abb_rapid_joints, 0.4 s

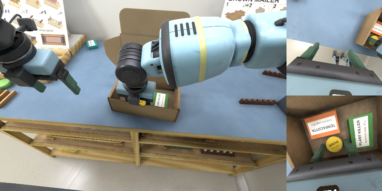R joints 137 3 -108 95 92 -73 98, 489 47 901, 24 -1 -97, -13 -99 -2, 61. L joints 151 62 -102 128 100 -89 65, 428 265 1019, 21 0 -98, 0 -100 0, 94. Torso joints 369. Base. Camera 205 6 1267, 66 5 -75, 8 -100 0
T_ROB_R: MoveAbsJ [137.0,3.2,-108.2,95.1,91.9,-72.6,98.4], vmax, fine, tool0;
T_ROB_R: g_MoveTo 61.3;
T_ROB_L: MoveAbsJ [151.3,61.8,-101.6,127.9,100.3,-88.7,65.2], vmax, fine, tool0;
T_ROB_L: g_MoveTo 93.7;
Set_torso [368.9];
Set_base [0.0,0.0,0.0];

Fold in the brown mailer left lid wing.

T_ROB_R: MoveAbsJ [139.3,4.0,-105.4,94.9,94.6,-75.4,96.9], vmax, fine, tool0;
Set_base [0.1,-0.2,0.0];
